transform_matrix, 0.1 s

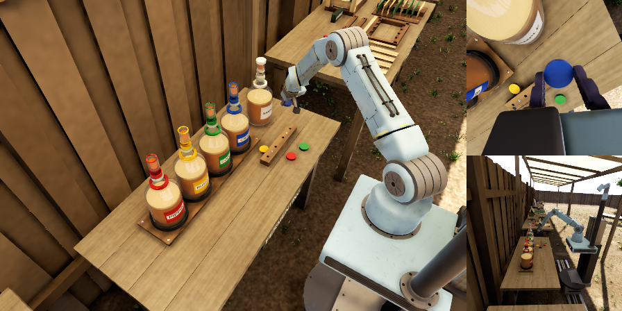R 607 -380 161, 33 -18 -93, -46 -89 0, 41. Base. Camera 146 667 1050, 39 -55 -74, -83 -56 -3
matrix: 0.821 -0.464 0.332 0.607 -0.429 -0.886 -0.178 -0.380 0.377 0.004 -0.926 0.161; gripper: 0.041
base: 0.000 0.000 0.000

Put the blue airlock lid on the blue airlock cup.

matrix: 0.822 -0.457 0.340 0.613 -0.420 -0.890 -0.180 -0.351 0.385 0.005 -0.923 0.205; gripper: 0.028
